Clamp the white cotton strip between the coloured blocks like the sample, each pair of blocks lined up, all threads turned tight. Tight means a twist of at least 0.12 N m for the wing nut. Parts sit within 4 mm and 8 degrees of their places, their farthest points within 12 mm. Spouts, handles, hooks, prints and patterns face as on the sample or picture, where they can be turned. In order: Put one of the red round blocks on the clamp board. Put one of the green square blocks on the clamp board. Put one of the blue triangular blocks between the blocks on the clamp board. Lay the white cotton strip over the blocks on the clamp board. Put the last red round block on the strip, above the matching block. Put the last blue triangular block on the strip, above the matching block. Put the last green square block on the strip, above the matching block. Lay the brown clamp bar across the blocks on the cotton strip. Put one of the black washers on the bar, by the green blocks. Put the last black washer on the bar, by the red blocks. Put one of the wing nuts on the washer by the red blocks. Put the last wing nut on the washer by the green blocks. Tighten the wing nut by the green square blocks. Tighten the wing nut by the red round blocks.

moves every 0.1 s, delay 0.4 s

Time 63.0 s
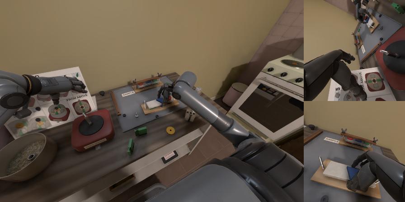C544 R511611365471595486477507597029t516515624i526576625m506543571r487541563e591599288 L404575336470585543427509432096t517513622i529394623m506393625r482393621e376574224

R507481522501507499500m500500503r500499502
R511486535501511499500r500499503
R514493543501514498500t501501500m500500503
R515499547501516498500r500500502
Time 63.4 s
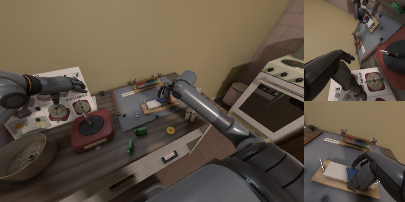C544 R511608365471595486477507597030t516514624i526578625m506543571r487541563e591598289 L404575336470585543427509432096t517513622i529394623m506393625r482393621e376574224

R516503548501516498500
R516506548501516498500
R515508548501516498500
R515511547501516498500
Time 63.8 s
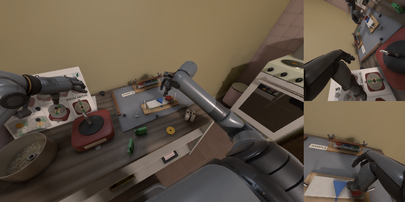C544 R516602379471595492493506600030t516514624i526578625m506543574r487540565e588594298 L404575336470585543427509432096t517513622i529394623m506393625r482393621e376574224

R515513547501516497500
R513515543501515497500
R511516537501513498500
R508517526501509499500
